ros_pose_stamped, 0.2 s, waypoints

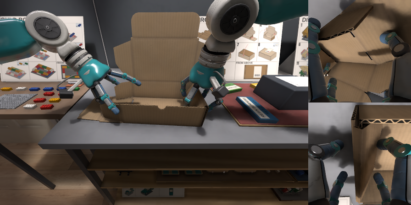R 455 -133 38, 16 1 -99, 74 66 12, 74, tips 0 -42 123, 43 0 123, 0 45 122, -41 0 123. L 466 109 46, 2 -59 -81, -14 80 -59, 111, tips 0 50 126, 78 0 121, 0 -74 123, -74 0 122. Base. Head 0 36. Camera 162 0 241, 81 0 -58, 0 -100 0
right_pose: {position: {x: 0.4554, y: -0.1335, z: 0.0383}, orientation: {x: 0.408, y: 0.909, z: 0.036, w: 0.071}}
right_gripper: {position: 0.0736}
right_thumb: {thumb_x: 0.0000, thumb_y: -0.0416, thumb_z: 0.1232}
right_index: {index_x: 0.0434, index_y: 0.0000, index_z: 0.1233}
right_middle: {middle_x: 0.0000, middle_y: 0.0454, middle_z: 0.1223}
right_ring: {ring_x: -0.0409, ring_y: 0.0000, ring_z: 0.1231}
left_pose: {position: {x: 0.4658, y: 0.1090, z: 0.0462}, orientation: {x: 0.071, y: -0.948, z: 0.311, w: 0.013}}
left_gripper: {position: 0.1112}
left_thumb: {thumb_x: 0.0000, thumb_y: 0.0503, thumb_z: 0.1264}
left_index: {index_x: 0.0782, index_y: 0.0000, index_z: 0.1205}
left_middle: {middle_x: 0.0000, middle_y: -0.0743, middle_z: 0.1225}
left_ring: {ring_x: -0.0744, ring_y: 0.0000, ring_z: 0.1222}
base: {forward: 0.0000, left: 0.0000, turn_left: 0.000}
head: {pan: 0.001, tilt: 0.620}

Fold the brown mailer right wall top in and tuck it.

right_pose: {position: {x: 0.4583, y: -0.1369, z: 0.0454}, orientation: {x: 0.407, y: 0.901, z: 0.049, w: 0.141}}
right_gripper: {position: 0.0728}
right_thumb: {thumb_x: 0.0000, thumb_y: -0.0425, thumb_z: 0.1232}
right_index: {index_x: 0.0442, index_y: 0.0000, index_z: 0.1228}
right_middle: {middle_x: 0.0000, middle_y: 0.0441, middle_z: 0.1228}
right_ring: {ring_x: -0.0423, ring_y: 0.0000, ring_z: 0.1229}
left_pose: {position: {x: 0.4650, y: 0.1108, z: 0.0286}, orientation: {x: 0.076, y: -0.946, z: 0.315, w: 0.018}}
left_gripper: {position: 0.1261}
left_thumb: {thumb_x: 0.0000, thumb_y: 0.0738, thumb_z: 0.1219}
left_index: {index_x: 0.0730, index_y: 0.0000, index_z: 0.1221}
left_middle: {middle_x: 0.0000, middle_y: -0.0742, middle_z: 0.1226}
left_ring: {ring_x: -0.0731, ring_y: 0.0000, ring_z: 0.1228}
base: {forward: 0.0002, left: 0.0000, turn_left: 0.000}
head: {pan: 0.002, tilt: 0.619}
